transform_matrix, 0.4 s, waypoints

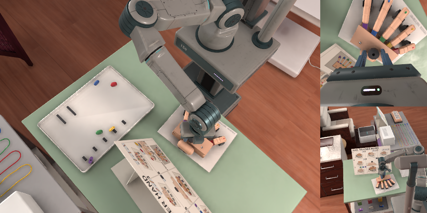R 449 236 920, -1 -1 -100, -75 66 0, 42. Base. Camera 797 329 1904, -33 -24 -91, -71 70 7
matrix: -0.663 -0.749 -0.007 0.449 -0.748 0.663 -0.009 0.236 0.011 -0.001 -1.000 0.920; gripper: 0.042
base: 0.000 0.000 0.000

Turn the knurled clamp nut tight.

matrix: -0.665 -0.747 -0.007 0.449 -0.747 0.665 -0.009 0.237 0.011 -0.001 -1.000 0.920; gripper: 0.002
